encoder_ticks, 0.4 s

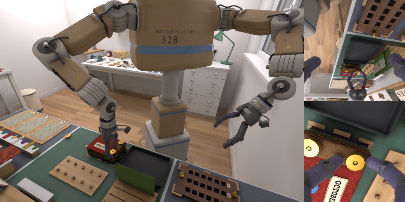R joints 44 59 -83 104 -60 -29 148, 255 -370 63, 0 0 -100, 92 -39 0, 32, tips 0 -24 146, 0 24 147. L joints 88 9 -127 67 -27 37 -38, 413 35 196, -21 -53 -82, 93 -37 0, 95, tips 0 56 146, 0 -55 147. Torso joints 670. Base. Camera 735 -343 560, -84 26 -48, 29 96 1
2545,2721,1104,3229,1363,1715,3735,32,0,-24,146,0,24,147,3053,2151,605,2809,1744,2464,1616,95,0,56,146,0,-55,147,670,0,0,2048

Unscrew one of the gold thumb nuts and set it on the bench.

2549,2720,1098,3234,1361,1709,3690,19,0,-16,146,0,20,147,3053,2152,605,2809,1744,2464,1616,95,0,56,146,0,-56,147,670,0,0,2048
